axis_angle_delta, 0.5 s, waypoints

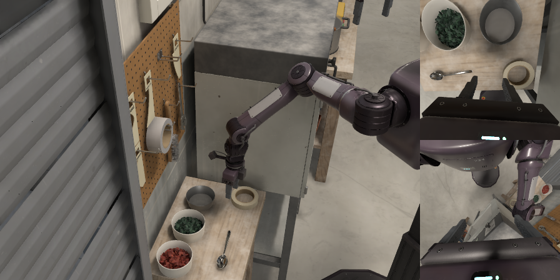R 303 57 815, 0 0 -100, 0 100 0, 110. L 441 453 137, -4 7 -100, 58 -81 -8, 56. Camera -647 1151 1422, 68 -38 -63, -49 -87 0

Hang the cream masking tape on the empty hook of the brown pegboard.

right position: 0.0 0.0 0.0; rotation: 0.50 -0.86 0.04 0.1
left position: 1.8 -4.3 -7.8; rotation: -0.54 -0.23 -0.81 8.1
